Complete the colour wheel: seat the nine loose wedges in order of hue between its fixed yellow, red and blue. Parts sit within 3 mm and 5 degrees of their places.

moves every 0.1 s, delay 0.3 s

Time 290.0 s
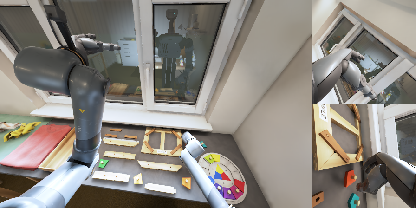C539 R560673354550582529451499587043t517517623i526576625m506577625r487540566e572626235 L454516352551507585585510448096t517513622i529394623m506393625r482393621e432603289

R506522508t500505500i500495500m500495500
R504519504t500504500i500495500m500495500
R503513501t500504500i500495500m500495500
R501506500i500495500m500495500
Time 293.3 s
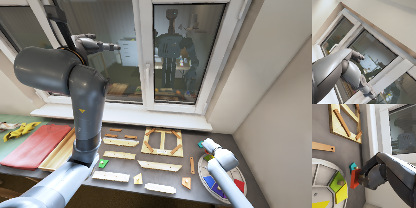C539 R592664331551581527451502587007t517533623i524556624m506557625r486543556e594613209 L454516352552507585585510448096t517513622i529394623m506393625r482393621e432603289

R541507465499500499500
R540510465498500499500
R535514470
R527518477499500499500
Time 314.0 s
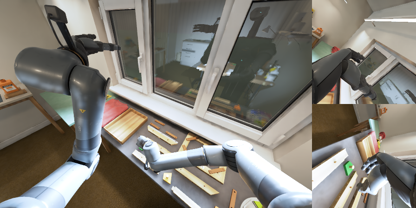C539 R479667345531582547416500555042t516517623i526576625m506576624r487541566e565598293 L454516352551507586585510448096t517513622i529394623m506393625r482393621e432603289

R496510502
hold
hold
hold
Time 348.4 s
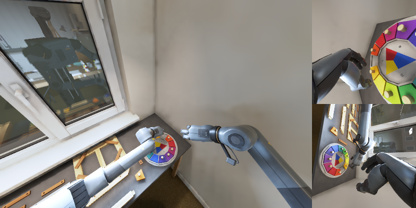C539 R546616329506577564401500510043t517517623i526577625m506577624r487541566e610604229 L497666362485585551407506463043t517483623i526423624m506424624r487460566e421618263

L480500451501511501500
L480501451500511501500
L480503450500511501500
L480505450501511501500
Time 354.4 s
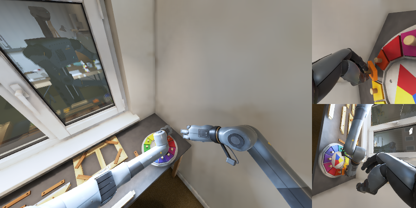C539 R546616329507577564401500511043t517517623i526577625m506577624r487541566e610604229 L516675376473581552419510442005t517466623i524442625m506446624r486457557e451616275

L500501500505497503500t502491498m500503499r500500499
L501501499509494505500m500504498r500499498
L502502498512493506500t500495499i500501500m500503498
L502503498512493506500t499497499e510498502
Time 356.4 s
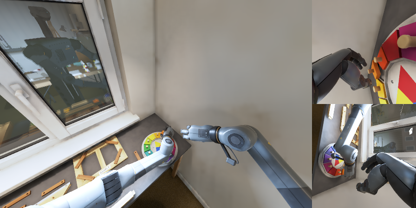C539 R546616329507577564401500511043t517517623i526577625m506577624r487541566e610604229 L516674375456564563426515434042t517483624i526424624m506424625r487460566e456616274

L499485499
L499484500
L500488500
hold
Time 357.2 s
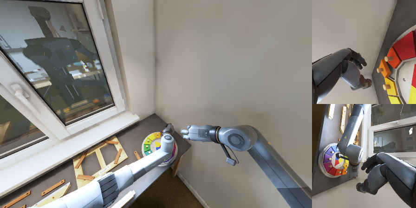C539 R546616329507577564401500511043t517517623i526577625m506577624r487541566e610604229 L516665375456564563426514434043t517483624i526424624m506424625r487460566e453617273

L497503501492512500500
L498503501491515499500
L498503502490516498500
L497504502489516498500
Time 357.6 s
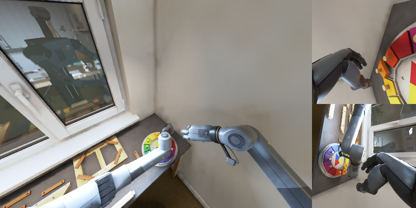C539 R546616329507577564401500511043t517517623i526577625m506577624r487541566e610604229 L516666376464570562418509443043t517483624i526424624m506424625r487460566e449617273

L497504502489516497500e474482524
L497504501490515497500
L497503501491512497500
L498499501493508497500
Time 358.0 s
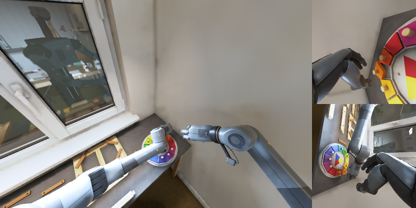C539 R546616329507577564401500511043t517517623i526577625m506577624r487541566e610604229 L515668376481579558407506463043t517483624i526424624m506424625r487460566e440613280

L498496501495505498500
L499497500497503499500
hold
hold
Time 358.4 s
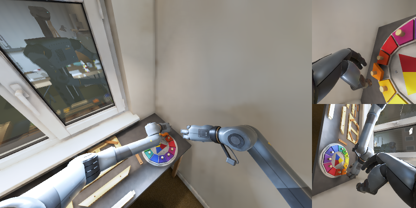C539 R546616329507577564401500511043t517517623i526577625m506577624r487541566e610604229 L515668377492585553403506476043t517483624i526424624m506424625r487460566e434605288

hold
L501508503501500500500t500494500i500504500m500505500
L501517506502500499500
L501521506t500495500i500504500m500505500
L501519505t500496500i500504500m500505500
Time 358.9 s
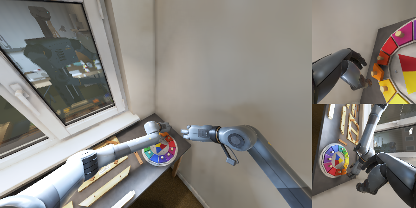C539 R546616329507577564401500511043t517517623i526577625m506577624r487541566e610604229 L515668377493585552403506476043t517483624i526424624m506424625r487460566e434604288

L500513503t500496500i500504500m500505500
L500506501t500496500i500504500m500505500
L500502500t500495500i500504500m500505500
Lt500495500i500504500m500505500
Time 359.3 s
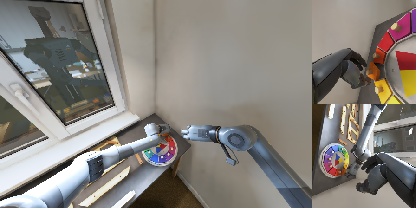C539 R546616329507577564401500511043t517517623i526577625m506577624r487541566e610604229 L516676379494585553403507477030t517476624i526429624m506431625r487460566e439606288

Lt500495500i500504500m500505500
Lt500495500i500504500m500505500
Lt500495500i500504500m500505500
Lt500495500i500504500
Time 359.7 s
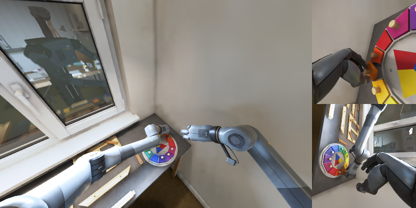C539 R546616329507577564401500511043t517517623i526577625m506577624r487541566e610604229 L516677379494585553403507477018t517471624i525434624m506437625r487460566e440606288

Lt500499500i500504501m500501500
Li500504500
Lt500494498i500501499m500503498
Lt501487496i500503498m500506497r500500498
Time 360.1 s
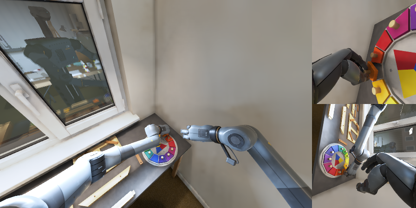C539 R546616329507577564401500511043t517517623i526577625m506577624r487541566e610604229 L516677379494584553403507477010t517466624i525439625m506441625r487460566e440606288

Lr500500497
Li500504499r500500497
Lt501489496i500506498m500506498r500500497
Lt501488496r500500497
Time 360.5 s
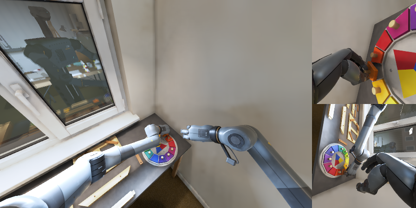C539 R546616329507577564401500511043t517517623i526577625m506577624r487541566e610604229 L515677379494585553403507477007t517464623i525439624m506442624r487460565e440606288

Li499507498r500500497
L500496499r500500497
L500490499
L500484500i499508497r500499497
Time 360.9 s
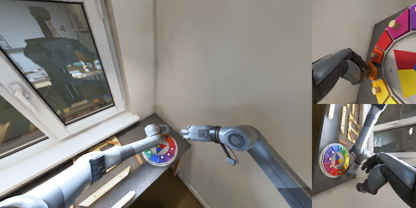C539 R546616329507577564401500511043t517517623i526577625m506577624r487541566e610604229 L516677379494584553403507477006t517463623i525439624m506444624r487460561e440606288

L499482500500499500500t501492498m500501500
L501485498501494501500t501493498i499507497
L502490497503489501500r500499499
L502495495504485501500
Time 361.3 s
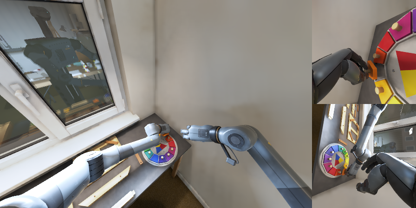C539 R546616329507577564401500511043t517517623i526577625m506577624r487541566e610604229 L515672379494584553403507476003t517462623i525439625m506446623r487459558e437605288

L502498495504483501500t501492497r500499499
L502500495504482500500t502491497i499507498
L501500495505482500500t502490497i499508498
L501503495505483500500m500502499
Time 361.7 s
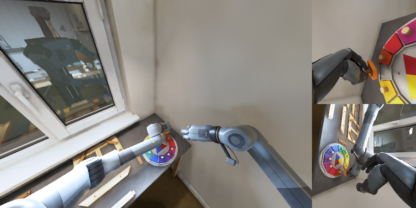C539 R546616329507577564401500511043t517517623i526577625m506577624r487541566e610604229 L515669378483582554408507461003t517462623i525439624m506446624r487458557e442613280

L501506496504486501500
L501510498502491501500
L500513499501495500500t501495499i500505499m500500499
L500510500t501496499m500499500
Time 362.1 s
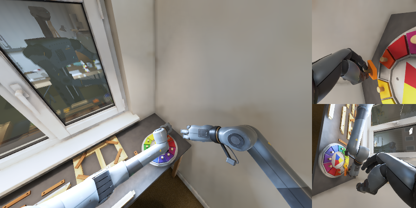C539 R546616329507577564401500511043t517517623i526577625m506577624r487541566e610604229 L515670376469580552421510439003t517462623i525439625m506446624r486457556e452617273

L500504500501500500500r500500501
Lt501497499
Li500505498r500500502
L500500500501500501500
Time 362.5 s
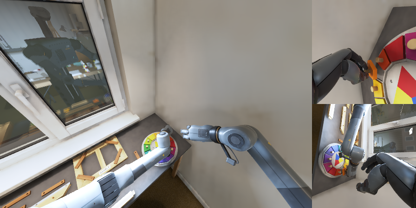C539 R546616329507577564401500511043t517517623i526577625m506577624r487541566e610604229 L515674375466579551426510434004t517462623i525438625m506445624r486457556e454617273

L500502499506498504500t501497499r500501502
L501505497512496508500t501496499i500506499e506497502
L501507495514495510500t501495498i499506498e507494507
L501506496514496509500t501494498i499507498r500499499e509493509
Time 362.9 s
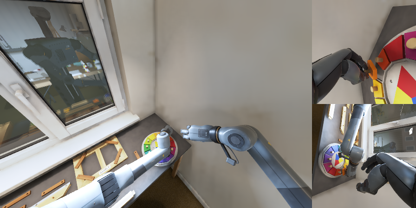C539 R546616329507577564401500511043t517517623i526577625m506577624r487541566e610604229 L515674375464577553426511434004t517463623i525439624m506445624r487457558e455617273

L501506498509498505500t501493498m500501500r500499498e508494507
L500506500504499502500t502492498i499507498e505495506
L499506500e503497505
L499506499t501495499i499506498r500500499e501498503
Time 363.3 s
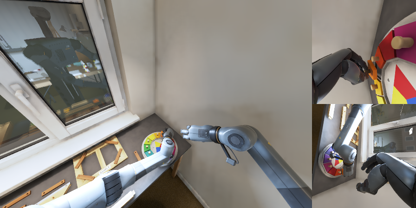C539 R546616329507577564401500511043t517517623i526577625m506577624r487541566e610604229 L515677374452560563428514432004t517463623i525439624m506445624r487458558e458614276

L498504498t501496499i500505499m500499500e498499502
L498501497t501496499i500504499r500500501e495500501
L498500496t501496499
L498501495499500500500t501497499r500501502
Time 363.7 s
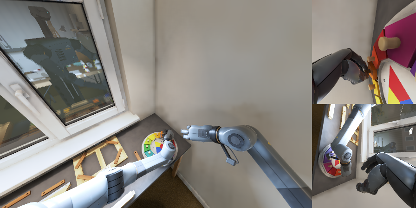C539 R546616329507577564401500511043t517517623i526577625m506577624r487541566e610604229 L515679374451559564428515432004t517463623i525439625m506445624r486457557e459613277

L499502498497500501500i500503498r500501502
L500502501494500503500t500498499i500503499e503497504
L501503503493500503500i500505498
L501503504494500502500t500496499i499507498m500501500
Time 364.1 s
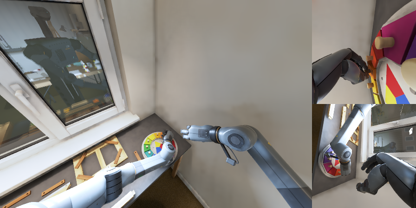C539 R546616329507577564401500511043t517517623i526577625m506577624r487541566e610604229 L514679372451560564428514432005t518462623i525439625m506444624r487458558e457614277

L501502502t501494499i499508498m500502500r500500499
Lt501492498i499508498m500503499r500499498
Lt501491497
Lr500499498
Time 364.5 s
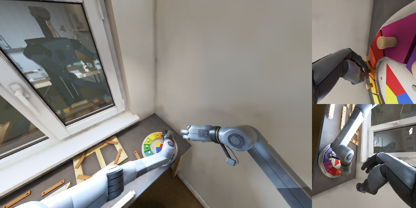C539 R546616329507577564401500511043t517517623i526577625m506577624r487541566e610604229 L515680373449563558428506431004t517463623i525439624m506445624r487458559e459612278

Lt501495498i500505498m500502499r500500499
Lt500498500i500502500m500501500r500500501e498498504
L498500501t500501500i500499500m500499500
L498499501t500501500i500499500m500498500e496498505
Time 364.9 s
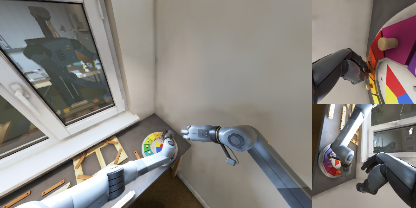C539 R546616329507577564401500511043t517517623i526577625m506577624r487541566e610604229 L515680373449563558428505431004t517462623i525439625m506445624r486457557e460612278

L499499500t500502500i500498500m500497500e497498505
L499497500t500503500i500498500m500497500
L500495500t500506500i501495500m500492500r500501501
L500491500t500512500i501489499m500487500r500502504
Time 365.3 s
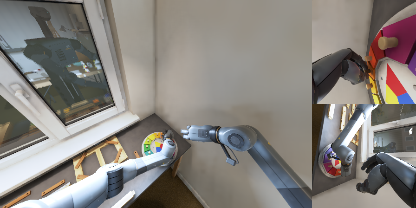C539 R546616329507577564401500511043t517517623i526577625m506577624r487541566e610604229 L515680373449563558428506431007t517464623i525437625m506443624r486457558e458611280

L500486499500500501500t500516500i501486500m500484500r500501505
L497479496t500518500i502484500m500483500r500501505
L493472491t500518500i502483500m500483500r500501504
L486468483t500518500i502483500m500483500r500501503
